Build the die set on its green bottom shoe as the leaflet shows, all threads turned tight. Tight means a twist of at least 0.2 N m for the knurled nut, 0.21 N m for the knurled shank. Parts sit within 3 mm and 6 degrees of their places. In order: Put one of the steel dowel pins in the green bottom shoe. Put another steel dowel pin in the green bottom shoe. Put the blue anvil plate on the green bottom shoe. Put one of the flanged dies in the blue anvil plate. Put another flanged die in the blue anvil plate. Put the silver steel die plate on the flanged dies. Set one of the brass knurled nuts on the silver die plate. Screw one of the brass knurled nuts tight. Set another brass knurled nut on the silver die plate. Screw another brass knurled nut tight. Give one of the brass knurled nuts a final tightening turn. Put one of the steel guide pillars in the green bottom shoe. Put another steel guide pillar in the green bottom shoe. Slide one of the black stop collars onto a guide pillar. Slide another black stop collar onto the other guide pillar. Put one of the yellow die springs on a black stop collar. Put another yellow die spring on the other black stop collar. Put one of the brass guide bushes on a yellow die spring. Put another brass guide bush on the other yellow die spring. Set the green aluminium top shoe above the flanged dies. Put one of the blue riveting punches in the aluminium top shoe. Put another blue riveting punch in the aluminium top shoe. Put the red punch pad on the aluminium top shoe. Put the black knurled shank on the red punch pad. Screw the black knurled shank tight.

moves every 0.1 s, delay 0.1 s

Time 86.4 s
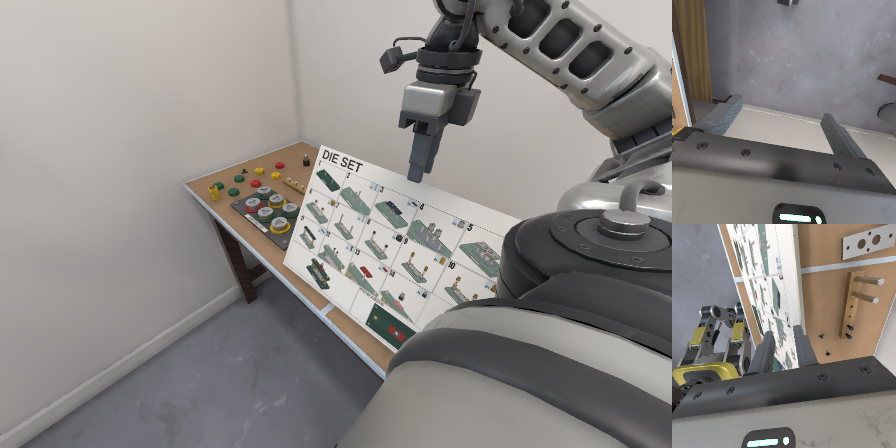C539 R534548338500600500567500574027e595525316 L394534266500600500431500428110e398490195 E454540

R535499535500529500540e515473472
R538504544500533500540e508467476
R536510550500534500540e501477489
R530517554501534500511
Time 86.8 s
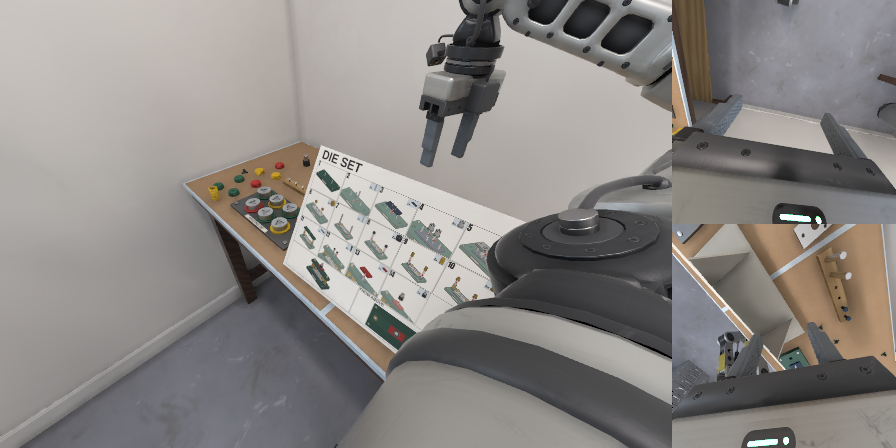C539 R547549354500600499591500541072e598516308 L393534266500600500431500428110e398490195 E454540

R524524556501533500500
R518530555501532499500
R513534554500531499500
R506537553501529500500
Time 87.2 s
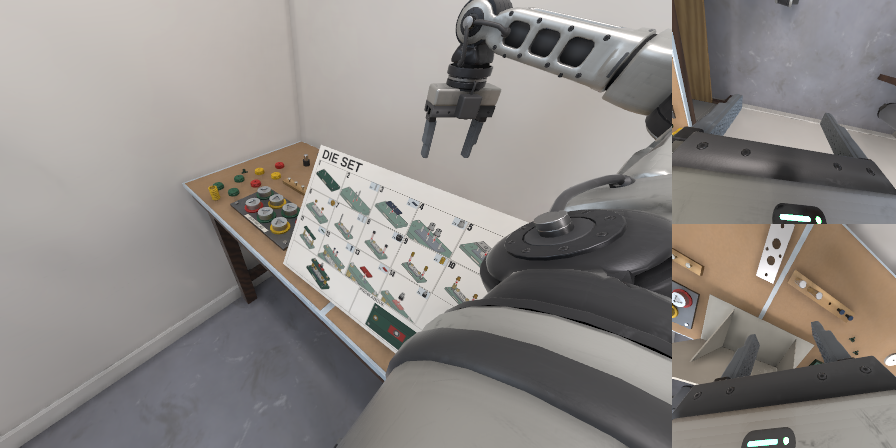C539 R557559377500600500600500494074e594517315 L394534266500600500431500428110e398490195 E454540

R502540552501528500500
R498540548501527500500
R495539542500525500500
R493529530500520499500
